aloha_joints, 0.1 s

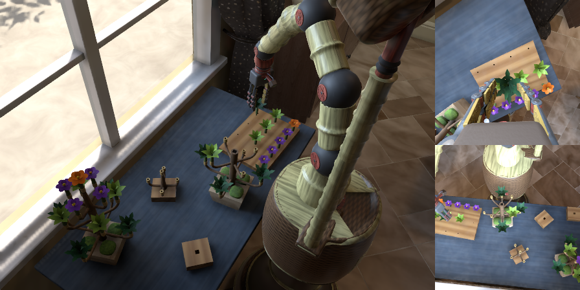R joints 38 18 31 94 0 37 -14, 466 -336 229, 0 0 -100, -41 -91 0, 54. Torso joints 252. Base. Camera -83 839 1390, 36 -56 -75, -82 -56 3
[0.659, 0.308, 0.541, 1.643, 0.003, 0.646, -0.244, 0.41, 0.252, 0.000, 0.000, 0.000]

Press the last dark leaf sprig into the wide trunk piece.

[0.632, 0.246, 0.552, 1.707, 0.015, 0.640, -0.052, 0.39, 0.252, 0.000, 0.000, 0.000]
